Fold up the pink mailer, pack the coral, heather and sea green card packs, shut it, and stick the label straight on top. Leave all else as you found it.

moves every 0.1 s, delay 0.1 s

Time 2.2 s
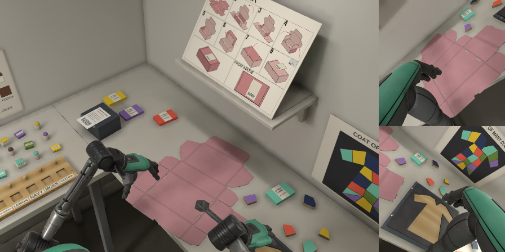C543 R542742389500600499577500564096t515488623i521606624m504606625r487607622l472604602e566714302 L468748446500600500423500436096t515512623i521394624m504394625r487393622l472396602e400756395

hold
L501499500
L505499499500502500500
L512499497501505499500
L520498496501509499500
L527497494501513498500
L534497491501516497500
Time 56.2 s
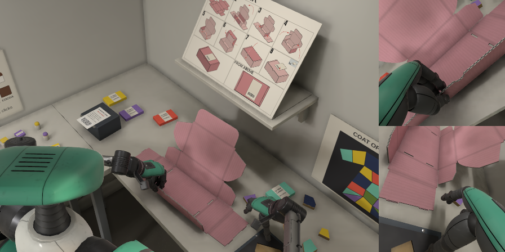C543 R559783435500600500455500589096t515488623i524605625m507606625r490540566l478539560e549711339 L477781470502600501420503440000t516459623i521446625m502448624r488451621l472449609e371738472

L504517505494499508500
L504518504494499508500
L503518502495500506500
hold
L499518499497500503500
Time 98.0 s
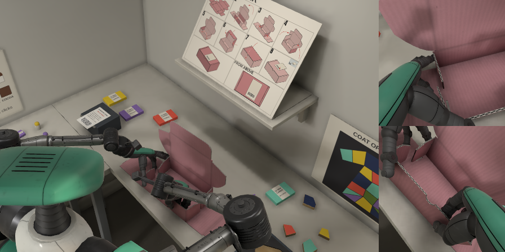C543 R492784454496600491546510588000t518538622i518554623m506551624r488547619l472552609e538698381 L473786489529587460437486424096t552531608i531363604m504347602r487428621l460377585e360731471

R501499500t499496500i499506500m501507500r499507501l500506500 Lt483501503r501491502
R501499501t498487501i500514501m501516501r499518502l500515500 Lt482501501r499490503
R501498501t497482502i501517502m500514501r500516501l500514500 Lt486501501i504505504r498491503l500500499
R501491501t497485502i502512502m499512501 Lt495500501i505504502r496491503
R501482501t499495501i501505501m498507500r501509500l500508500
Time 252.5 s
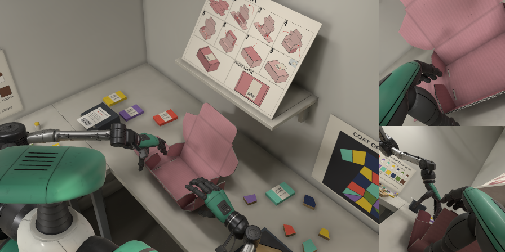C543 R508769450441554560465416541088t515496624i521597625m504599625r488599622l472599605e513772340 L472774499504600504427506432096t515509624i521398625m504398625r488397621l472398604e366727475

R490492492488517500500t500512500i500488500m500487500r500488500l500492503 L496479504493500495500t500515493i500484491m500485492r500486493l500486489
R490492493488517500500t500512500i500487500m500488500r500488500l501491502 L493489508489501492500t499516491i500484489m500487491r500487491l498485487
R490493495488517500500t500512500i500488500m500488500r500488500l501488501 L492497511486502489500t497516488i500484487m500483487r500487490l497485485
R490493495488517500500t500511500i500488500m500488500r500488500l500488500 L490502512485502487500t499510491i500489491m500488491l498491491
R489492494489516500500t500510500i500488500m500488500r500488500l500489500 L490502513484502487500t501505494r500491493
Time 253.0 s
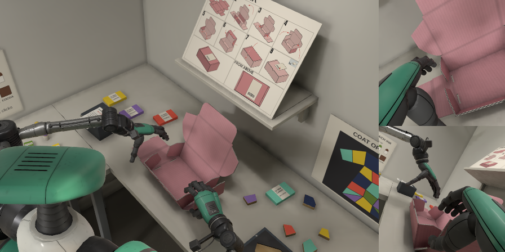C543 R504766446460568562481428567049t515515624i521577625m504580625r488579622l473582610e515767322 L469767502516598487426503433096t513533610i521374610m504374611r488376609l470377586e360724474

R488491494489516501500t500509500i500495500m500489500r500490500l500489500 L491502512484502487500t502502497r500495496
R488492494489516501500t500508500i500495500m500495500r500495500l500496500e495500493 L491503512484502487500
R489493495489517501500t500503500m500496500r500497500l500496500 L491503512484502487500
R491494497488518500500t500499500i500499500m500499500 L490503512484502487500
R490496503488518500500t500507498i500496499m500496499 L491503511484502487500
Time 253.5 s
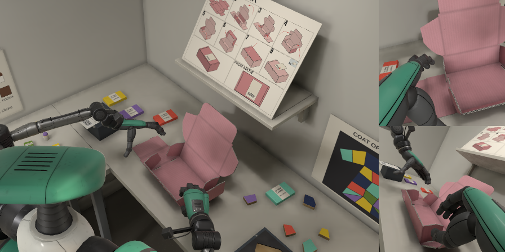C543 R499763443476579557503442581027t515525625i521567625m504567625r488568622l473570609e516764316 L466767507536584460424501435096t515536606i521370607m504370609r488369604l469375584e355726471

R488498511488517500500t500502500i500499500m500499500 L492504511484502487500
R485501520488517500500t500506499i500497500m500499500 L492504511484502487500
R483503526487517500500t500498501i500502501m500501501 L492505511484502487500
R482504529487517500500m500501500 L492504510485502488500
R481504530488517500500i500502500e484505561 L493504508486502489500e512512500
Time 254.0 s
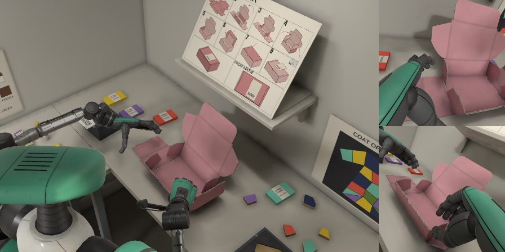C543 R492763451491590543528461587022t515529624i521565626m504566625r488567622l473569609e501777336 L462768512550560438422500438096t515536606i521370607m504370609r488369604l469375584e357733469

R481504530488517500500e497495560 L495502505490501492500
R482504529488516500500e505487559 L497501503494501496500
R483504529488516500500e505482559
R483504530488517500500e495480556
R482504530488517500500e486479554 L500500500500500500500
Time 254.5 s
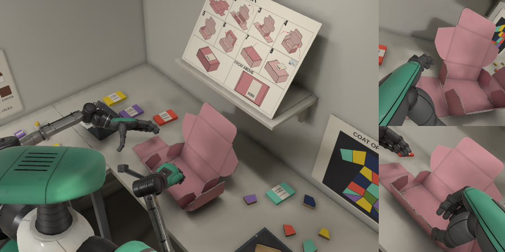C543 R484766465501597525554479582025t515527625i521566625m504566625r488567622l473569609e498774366 L460769513554547430421500439096t515536606i521370607m504370609r488369604l469375584e361737469

R481504529488516500500e486475550 L500500500
R483509526489514500500e490474543
R487513523491512500500e493476533
R493522516494508500500e501484518
R498528509497504500500e510491507
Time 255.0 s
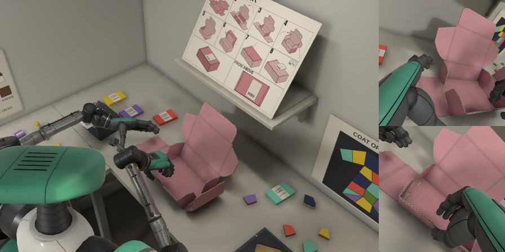C543 R476771478505600505573493568025t515527625i521567625m504566625r488567622l473569609e493762390 L460769514554547430421500439096t515536606i521370607m504370609r488369604l469375584e361737469

R502530505e516496499
R503525502e514497497
R502515501501500500500e509498497
hold
hold
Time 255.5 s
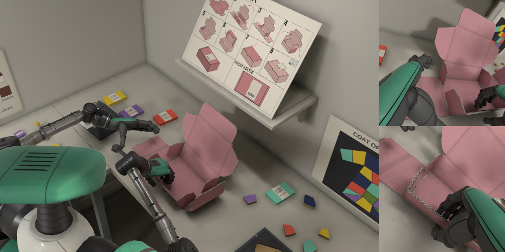C543 R477783480505600504574493566025t515527625i521567625m504566625r488567622l473569609e498759391 L460769514554547430421500439096t515536606i521370607m504370609r488369604l469375584e361737469

hold
hold
R501499501499500501500t500506500i500495500m500495500r500495500l500495500
Re504495503
R501499502499500501500t500506500i500495500m500495500r500495500l500495500
R501500502499500501500t500505500i500495500m500495500r500495500l500494500e507493504
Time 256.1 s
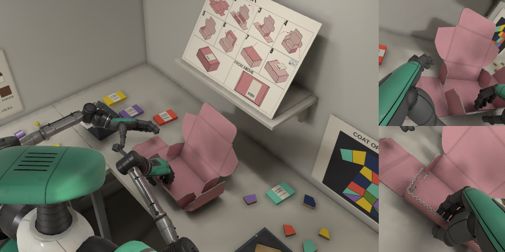C543 R477782481504600504574494567017t515531625i521563626m504563625r488563622l473565610e499758391 L460769513554547430421500439096t515536606i521370607m504370609r488369604l469375584e361737469

R500500503t500505500i500495500m500495500r500495500l500494500e506493505
R501499502499500501500t500505500i500494500m500495500r500494500l500494500e507493504
R501499500499500502500t500505500i500494500m500495500r500494500l500494500e507494502
R502500496498498502500t499505500i500494500m500495500r500494500l500495500e509496499
R504500490498496503500t499500499i500499499m500495500e512500493
